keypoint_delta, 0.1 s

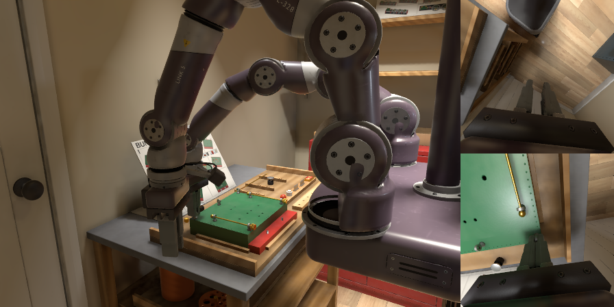R -119 404 924, 0 100 0, -54 0 -84, 5. L -115 315 564, 0 100 -1, -16 0 -99, 20. Base. Camera 494, -1 24 97, 100 3 0

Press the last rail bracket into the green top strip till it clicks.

R500502500497500496502500504 L500500500500500500500500500 B500500500
